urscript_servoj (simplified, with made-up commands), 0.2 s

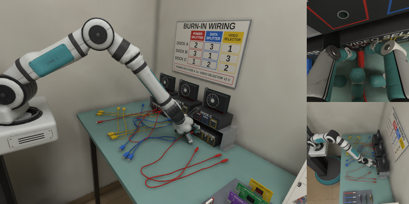R joints 24 51 90 88 22 53, 766 -208 822, 68 11 -73, -66 -35 -67, 29, tips 0 -19 145, 32 -9 146, 16 22 108, 12 -17 93, -26 -8 108. Torso joints 632. Base. Camera 111 -751 1305, 56 75 -36, 81 -58 6
servoj([0.4148, 0.8820, 1.5724, 1.5350, 0.3827, 0.9268])
rq_move(209)
set_thumb([0.000, -0.019, 0.145])
set_index([0.032, -0.009, 0.146])
set_middle([0.016, 0.022, 0.108])
set_ring([0.012, -0.017, 0.093])
set_little([-0.026, -0.008, 0.108])
set_torso([0.632])
set_base([0.000, 0.000, 0.0000])

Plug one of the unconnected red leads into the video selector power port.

servoj([0.4144, 0.8839, 1.5694, 1.5292, 0.3843, 0.9320])
set_thumb([0.000, -0.018, 0.145])
set_index([0.038, -0.016, 0.149])
set_ring([0.012, -0.017, 0.094])
set_base([0.000, 0.000, 0.0001])
